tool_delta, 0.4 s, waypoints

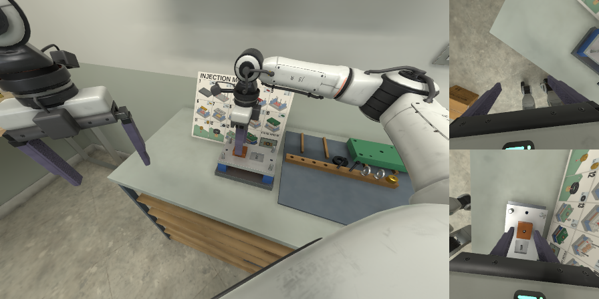R 58 366 391, 0 100 0, 31 0 95, 54. L -250 265 209, 0 100 0, 92 0 40, 128. Base. Camera 488, 0 70 71, 100 0 0

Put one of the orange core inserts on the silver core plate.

R500500500500500500460 L500500500
